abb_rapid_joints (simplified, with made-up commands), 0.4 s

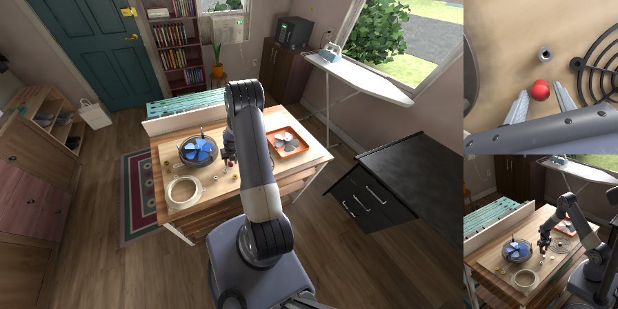R joints 9 57 89 1 34 -1, 506 -69 38, 0 0 -100, -15 -99 0, 47. Torso joints 578. Base. Head -22 52. Camera 11 125 797, 57 -23 -79, -37 -93 0
MoveAbsJ [8.9,56.8,89.4,0.5,33.7,-0.6], v10, fine, tool0;
g_MoveTo 46.6;
Set_torso [577.8];
Set_base [0.0,0.0,0.0];
Set_head [-21.9,52.0];

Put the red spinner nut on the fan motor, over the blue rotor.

MoveAbsJ [8.9,58.0,89.2,0.5,32.7,-0.5], v30, fine, tool0;
Set_head [-21.8,51.8];
